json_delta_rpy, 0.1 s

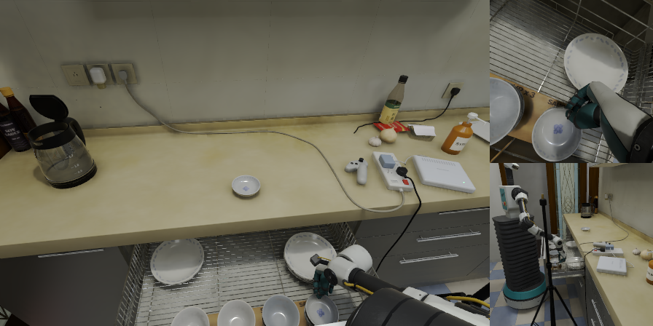R 195 -483 648, -26 44 -86, 72 -50 -47, 0, tips 15 46 123, 21 58 124, 4 58 124, -12 52 119, -27 58 109. Base. Head -38 37. Camera 69 -59 1487, 62 -49 -62, -61 -79 1

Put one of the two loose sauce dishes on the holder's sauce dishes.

{"arm": {"thumb": {"thumb_x": -0.4, "thumb_y": -5.2, "thumb_z": 1.6}, "index": {"index_x": -0.2, "index_y": 4.0, "index_z": 1.0}, "middle": {"middle_x": 0.0, "middle_y": 2.1, "middle_z": 0.0}, "ring": {"ring_x": -0.1, "ring_y": 2.1, "ring_z": 0.1}, "little": {"little_x": 0.1, "little_y": 2.1, "little_z": 0.0}}}
